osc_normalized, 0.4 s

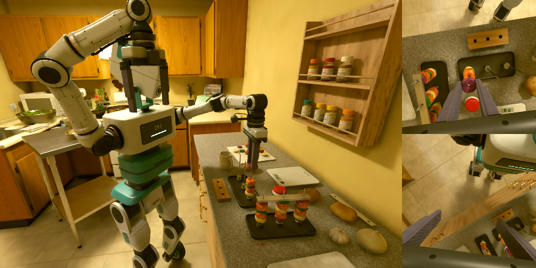R 323 -185 1384, 0 0 -100, 0 100 0, 128. L 585 98 1108, 0 0 -100, -64 77 0, 32. Base. Camera 779 -590 1487, -51 79 -33, 84 54 -2

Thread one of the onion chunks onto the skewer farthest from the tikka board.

[0.000, 0.000, 0.000, 0.000, 0.000, 0.000, -1.00, 0.001, 0.005, -0.154, 0.008, -0.010, -0.015, 0.54, 0.000, 0.000, 0.000]
